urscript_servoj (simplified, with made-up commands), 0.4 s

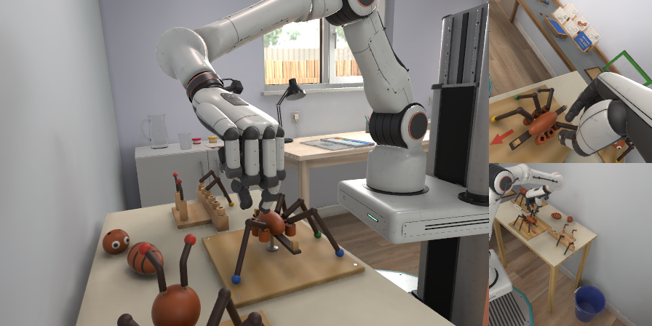R joints -18 25 88 9 99 -152, 512 296 827, 0 8 -100, -62 78 7, 7, tips 21 46 177, 23 87 178, 9 62 105, -14 57 93, -30 56 84. Torso joints 315. Base. Camera 582 763 992, -12 -97 -21, -99 13 -5
servoj([-0.3210, 0.4446, 1.5348, 0.1564, 1.7273, -2.6537])
rq_move(242)
set_thumb([0.021, 0.046, 0.177])
set_index([0.023, 0.087, 0.178])
set_middle([0.009, 0.062, 0.105])
set_ring([-0.014, 0.057, 0.093])
set_little([-0.030, 0.056, 0.084])
set_torso([0.315])
set_base([0.000, 0.000, 0.0000])

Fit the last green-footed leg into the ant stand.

servoj([-0.2474, 0.3217, 1.6912, 0.3021, 1.5194, -2.4369])
rq_move(241)
set_thumb([0.022, 0.045, 0.177])
set_index([0.022, 0.087, 0.178])
set_middle([0.009, 0.062, 0.106])
set_ring([-0.014, 0.057, 0.094])
set_little([-0.030, 0.056, 0.085])
set_base([0.000, 0.000, 0.0001])
